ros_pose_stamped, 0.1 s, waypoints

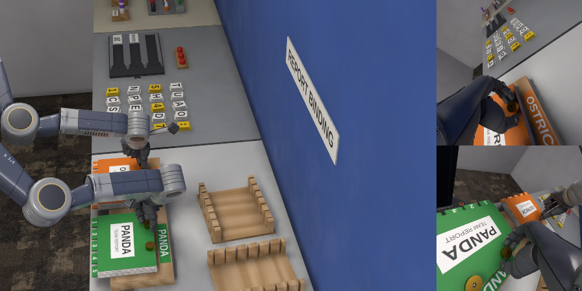R 509 -105 934, 0 -1 -100, -44 90 -1, 30, tips 15 24 125, 24 69 126, 6 69 126, -10 40 66, -22 39 59. L 507 155 934, 0 -1 -100, 10 -100 1, 30, tips 16 -24 124, 24 -69 125, 6 -69 126, -10 -40 66, -21 -39 59. Base. Camera 520 -1451 2135, 11 81 -58, 99 -14 0
right_pose: {position: {x: 0.5095, y: -0.1054, z: 0.9341}, orientation: {x: -0.224, y: 0.975, z: -0.004, w: 0.001}}
right_gripper: {position: 0.0299}
right_thumb: {thumb_x: 0.0148, thumb_y: 0.0241, thumb_z: 0.1247}
right_index: {index_x: 0.0239, index_y: 0.0689, index_z: 0.1260}
right_middle: {middle_x: 0.0059, middle_y: 0.0692, middle_z: 0.1256}
right_ring: {ring_x: -0.0099, ring_y: 0.0404, ring_z: 0.0658}
right_little: {little_x: -0.0215, little_y: 0.0389, little_z: 0.0594}
left_pose: {position: {x: 0.5069, y: 0.1551, z: 0.9338}, orientation: {x: 0.999, y: 0.048, z: 0.001, w: 0.005}}
left_gripper: {position: 0.0298}
left_thumb: {thumb_x: 0.0155, thumb_y: -0.0242, thumb_z: 0.1243}
left_index: {index_x: 0.0236, index_y: -0.0687, index_z: 0.1254}
left_middle: {middle_x: 0.0064, middle_y: -0.0694, middle_z: 0.1256}
left_ring: {ring_x: -0.0097, ring_y: -0.0402, ring_z: 0.0656}
left_little: {little_x: -0.0215, little_y: -0.0395, little_z: 0.0592}
base: {forward: 0.0000, left: 0.0000, turn_left: 0.000}

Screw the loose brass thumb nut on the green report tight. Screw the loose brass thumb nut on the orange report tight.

right_pose: {position: {x: 0.5101, y: -0.1055, z: 0.9316}, orientation: {x: -0.344, y: 0.939, z: -0.003, w: 0.001}}
right_gripper: {position: 0.0303}
right_thumb: {thumb_x: 0.0149, thumb_y: 0.0242, thumb_z: 0.1247}
right_index: {index_x: 0.0234, index_y: 0.0689, index_z: 0.1260}
right_middle: {middle_x: 0.0059, middle_y: 0.0694, middle_z: 0.1256}
right_ring: {ring_x: -0.0099, ring_y: 0.0405, ring_z: 0.0656}
right_little: {little_x: -0.0211, little_y: 0.0393, little_z: 0.0591}
left_pose: {position: {x: 0.5074, y: 0.1552, z: 0.9318}, orientation: {x: 0.985, y: 0.175, z: 0.002, w: 0.003}}
left_thumb: {thumb_x: 0.0155, thumb_y: -0.0236, thumb_z: 0.1243}
left_index: {index_x: 0.0243, index_y: -0.0702, index_z: 0.1254}
left_middle: {middle_x: 0.0070, middle_y: -0.0707, middle_z: 0.1254}
left_ring: {ring_x: -0.0097, ring_y: -0.0403, ring_z: 0.0657}
left_little: {little_x: -0.0213, little_y: -0.0393, little_z: 0.0587}
base: {forward: 0.0001, left: 0.0001, turn_left: 0.000}
